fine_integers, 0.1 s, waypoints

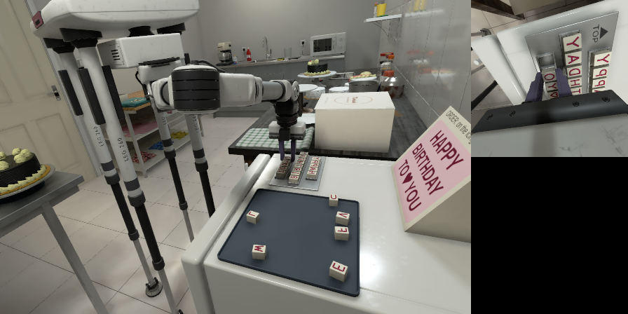R 541 231 30, 0 -1 -100, 93 37 -1, 25. Base. Camera 989 -406 409, -68 60 -42, 70 70 -12
54093,23113,3012,17658,25924,-216,2508,0,0,0

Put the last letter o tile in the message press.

54015,23131,3043,17666,25924,-204,3508,-32,8,-2
